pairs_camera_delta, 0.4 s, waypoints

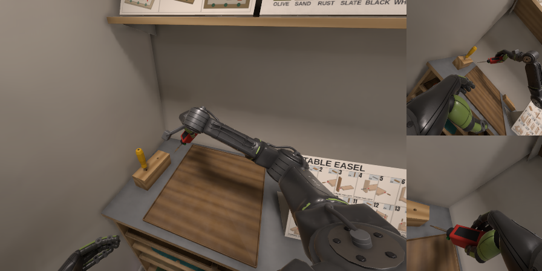R -56 -19 704, 12 49 86, -46 -74 49, 36, tips 15 21 125, 21 73 125, 3 71 126, -13 69 122, -28 68 109. L -228 308 409, 94 -5 34, 33 46 -82, 80, tips 15 1 124, 21 -95 125, 4 -95 125, -12 -95 122, -27 -96 106. Base. Head -32 36. Camera 643, 0 -81 -59

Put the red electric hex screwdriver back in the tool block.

R: position x=-70 y=-28 z=-24 rotation rx=+1.9 ry=-0.8 rz=-26.1 grip=-14 thumb thumb_x=+1 thumb_y=+41 thumb_z=-16 index index_x=-1 index_y=-22 index_z=-6 middle middle_x=+1 middle_y=-14 middle_z=-4 ring ring_x=+0 ring_y=-5 ring_z=-1 little little_x=+0 little_y=-1 little_z=+0 | L: position x=+0 y=+0 z=+0 grip=+1 thumb thumb_x=-1 thumb_y=+1 thumb_z=+0 index index_x=+0 index_y=+0 index_z=-1 middle middle_x=+0 middle_y=+0 middle_z=+0 ring ring_x=+0 ring_y=+0 ring_z=+0 little little_x=+0 little_y=+0 little_z=+0 | base forward=+0 left=+0 turn_left=+0.0
